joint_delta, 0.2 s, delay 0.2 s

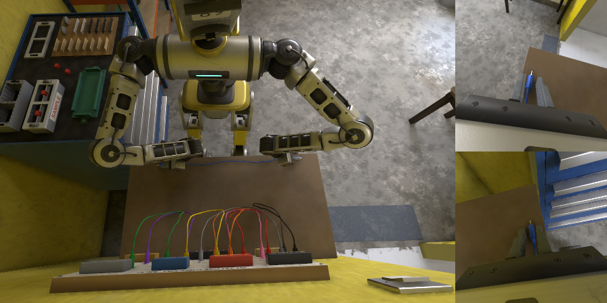R joints 78 15 -132 116 -110 100 18, 258 -213 36, 6 -70 -71, -100 -8 0, 21. L joints 77 48 -137 126 -127 99 12, 214 353 36, -8 70 -71, 99 11 0, 22. Torso joints 449. Base. Camera 552 64 952, -36 -1 -93, -2 100 0

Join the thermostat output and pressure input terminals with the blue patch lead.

R474491485462479481492500 L443499529462462498483500 B500500500
